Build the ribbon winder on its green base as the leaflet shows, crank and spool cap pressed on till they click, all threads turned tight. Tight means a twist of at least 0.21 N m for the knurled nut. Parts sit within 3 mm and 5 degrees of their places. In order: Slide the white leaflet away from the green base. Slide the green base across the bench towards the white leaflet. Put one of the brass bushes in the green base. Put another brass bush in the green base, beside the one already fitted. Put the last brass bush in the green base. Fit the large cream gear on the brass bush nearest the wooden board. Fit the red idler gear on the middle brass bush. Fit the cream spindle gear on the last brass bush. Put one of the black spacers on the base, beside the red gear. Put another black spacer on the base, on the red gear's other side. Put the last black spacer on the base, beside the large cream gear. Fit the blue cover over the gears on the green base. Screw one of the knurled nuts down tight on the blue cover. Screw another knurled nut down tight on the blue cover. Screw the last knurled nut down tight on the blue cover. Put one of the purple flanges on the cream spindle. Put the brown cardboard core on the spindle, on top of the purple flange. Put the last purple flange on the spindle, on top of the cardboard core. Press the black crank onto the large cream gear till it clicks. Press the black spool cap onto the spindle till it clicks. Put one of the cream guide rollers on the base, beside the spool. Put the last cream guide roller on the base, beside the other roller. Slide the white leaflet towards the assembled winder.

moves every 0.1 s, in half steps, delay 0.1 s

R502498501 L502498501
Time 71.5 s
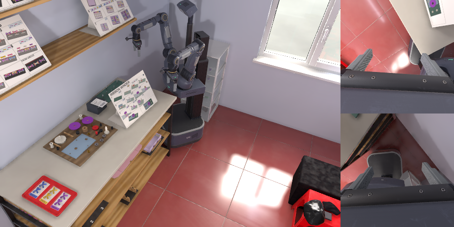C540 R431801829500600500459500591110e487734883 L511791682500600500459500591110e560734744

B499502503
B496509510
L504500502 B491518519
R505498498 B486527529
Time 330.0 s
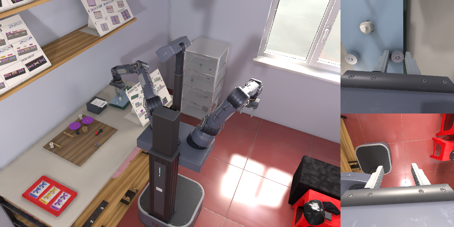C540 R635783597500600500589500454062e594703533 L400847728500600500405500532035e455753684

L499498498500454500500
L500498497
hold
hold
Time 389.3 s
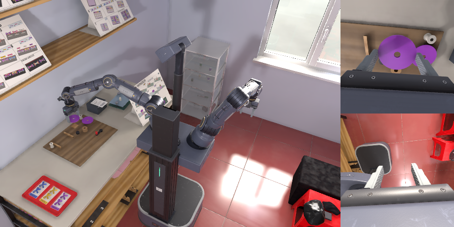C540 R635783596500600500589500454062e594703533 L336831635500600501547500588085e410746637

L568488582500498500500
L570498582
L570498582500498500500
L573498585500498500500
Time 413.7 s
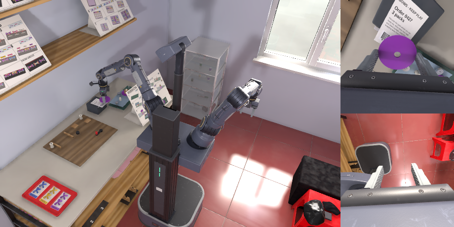C540 R635783597500600500589500454062e594703533 L384829690499600500497500600084e443727662

L568498589502524499500
L567500587500524500500
L567498587500524500500
L567498587500524500500
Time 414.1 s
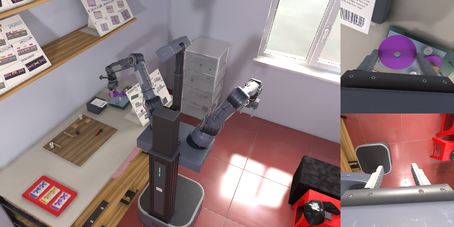C540 R635783597500600500589500454062e594703533 L400829712500600500518500598084e450729668

L566498586500524500500
L561498579500524500500
L556498573502522499500
L545502558502518499500
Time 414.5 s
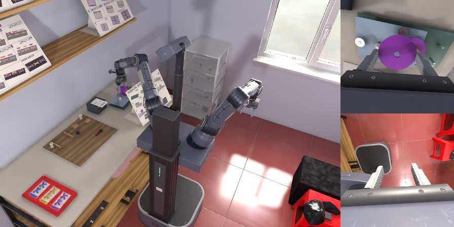C540 R635783597500600500589500454062e594703534 L411829727500600500532500595084e455733674

L535508544502514499500
L519518526
L510524510e509520516
L504516502e508514511
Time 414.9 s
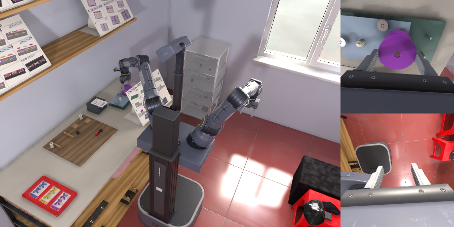C540 R635783597500600500589500454062e594703533 L416833733501600500538500592084e457738678

Le505504504
hold
hold
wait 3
L498498497
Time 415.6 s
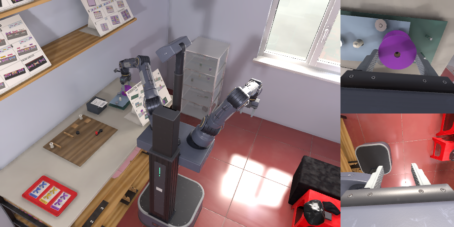C540 R635783597500600500589500454062e594703533 L416834734500600500538499592084e458738678

hold
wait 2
L500500497
L500506497
L500508497
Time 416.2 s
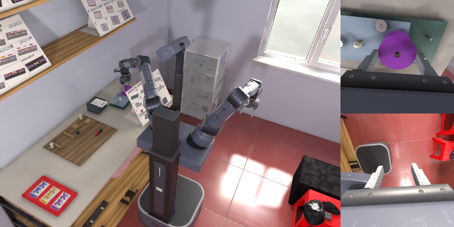C540 R635783597500600500589500454062e594703533 L416835733500600500538499592084e458738678

L500508497
L502508499
L502508499
L500508497
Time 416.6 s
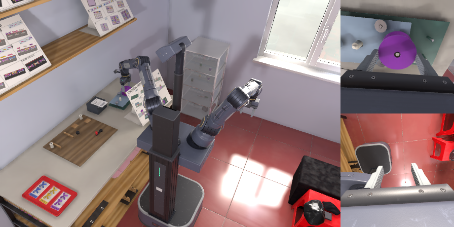C540 R635783597500600500589500454062e594703533 L416837734500600500538499592084e457740679

L500508497
L500508497
L500506500
hold
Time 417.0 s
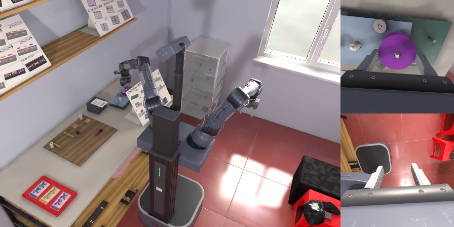C540 R635783597500600500589500454062e594703533 L416839733500600500538499592084e457741679

L500500497
hold
hold
L500500497498500501500
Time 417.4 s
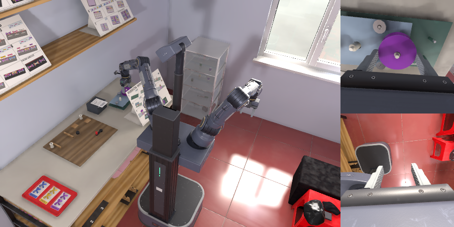C540 R635783597500600500589500454062e594703533 L416839733500600501538499592084e457741679

L500500497498500501510
hold
hold
hold
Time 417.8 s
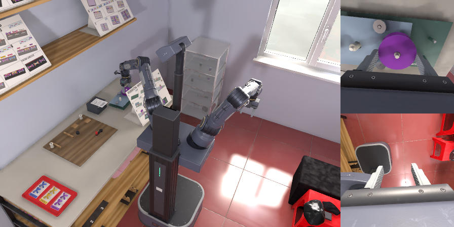C540 R635783597500600500589500454062e594703533 L416839733500600500538500592094e458741680

hold
hold
L499474496
L497454490500502500460
L493454473502506499460
